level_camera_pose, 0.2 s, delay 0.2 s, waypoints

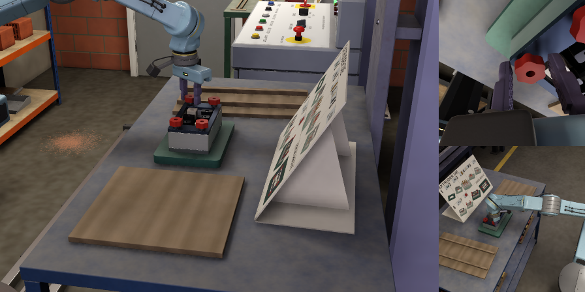R -86 517 1400, 0 100 1, 72 1 -70, 37. Base. Camera 615, 0 43 90, 100 0 0
R479629600500600501572501430037 B500500500

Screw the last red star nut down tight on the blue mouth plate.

R477629598500600500596500471037
